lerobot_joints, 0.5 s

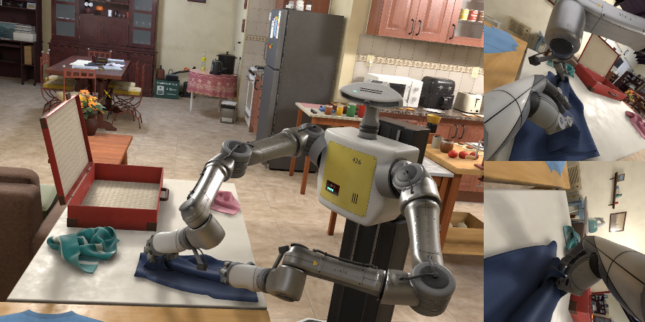R joints 88 14 -91 42 -131 98 -121, 748 -134 48, -25 -64 -73, 90 -43 7, 15, tips 16 34 134, 25 66 135, 6 66 135, -11 66 131. L joints 45 52 -52 106 114 -31 23, 586 37 67, -44 -80 -41, -88 48 0, 14, tips 16 -36 134, 25 -65 135, 7 -66 135, -12 -66 132. Torso joints 630. Base. Camera 1338 996 762, -58 -76 -29, -81 57 11
{"right_j1.pos": 88.1, "right_j2.pos": 13.8, "right_j3.pos": -91.5, "right_j4.pos": 41.8, "right_j5.pos": -131.3, "right_j6.pos": 97.8, "right_j7.pos": -121.1, "right_grip.pos": 15, "right_thumb_x.pos": 15.9, "right_thumb_y.pos": 34.4, "right_thumb_z.pos": 134.5, "right_index_x.pos": 24.8, "right_index_y.pos": 65.8, "right_index_z.pos": 135.4, "right_middle_x.pos": 6.3, "right_middle_y.pos": 65.5, "right_middle_z.pos": 135.0, "right_ring_x.pos": -11.2, "right_ring_y.pos": 65.8, "right_ring_z.pos": 131.4, "left_j1.pos": 44.9, "left_j2.pos": 51.6, "left_j3.pos": -52.5, "left_j4.pos": 105.6, "left_j5.pos": 113.8, "left_j6.pos": -30.6, "left_j7.pos": 23.4, "left_grip.pos": 13, "left_thumb_x.pos": 16.1, "left_thumb_y.pos": -35.8, "left_thumb_z.pos": 134.5, "left_index_x.pos": 24.7, "left_index_y.pos": -65.5, "left_index_z.pos": 135.4, "left_middle_x.pos": 6.9, "left_middle_y.pos": -65.5, "left_middle_z.pos": 135.2, "left_ring_x.pos": -11.7, "left_ring_y.pos": -65.6, "left_ring_z.pos": 131.8, "t1.pos": 629.8, "forward.pos": 0.0, "left.pos": 0.0, "turn_left.pos": 0.0}

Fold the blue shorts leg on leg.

{"right_j1.pos": 88.3, "right_j2.pos": 13.2, "right_j3.pos": -91.3, "right_j4.pos": 40.8, "right_j5.pos": -131.3, "right_j6.pos": 97.8, "right_j7.pos": -121.6, "right_grip.pos": 27, "right_thumb_x.pos": 14.7, "right_thumb_y.pos": 27.1, "right_thumb_z.pos": 133.7, "right_index_x.pos": 24.8, "right_index_y.pos": 74.0, "right_index_z.pos": 135.3, "right_middle_x.pos": 6.3, "right_middle_y.pos": 73.8, "right_middle_z.pos": 135.0, "right_ring_x.pos": -11.2, "right_ring_y.pos": 74.5, "right_ring_z.pos": 131.4, "left_j1.pos": 44.6, "left_j2.pos": 51.7, "left_j3.pos": -51.6, "left_j4.pos": 105.0, "left_j5.pos": 114.7, "left_j6.pos": -31.6, "left_j7.pos": 22.6, "left_grip.pos": 23, "left_thumb_x.pos": 14.8, "left_thumb_y.pos": -29.0, "left_thumb_z.pos": 134.5, "left_index_x.pos": 24.7, "left_index_y.pos": -71.5, "left_index_z.pos": 135.4, "left_middle_x.pos": 6.9, "left_middle_y.pos": -71.5, "left_middle_z.pos": 135.2, "left_ring_x.pos": -11.7, "left_ring_y.pos": -72.5, "left_ring_z.pos": 131.8, "t1.pos": 629.8, "forward.pos": -0.1, "left.pos": 0.0, "turn_left.pos": 0.0}
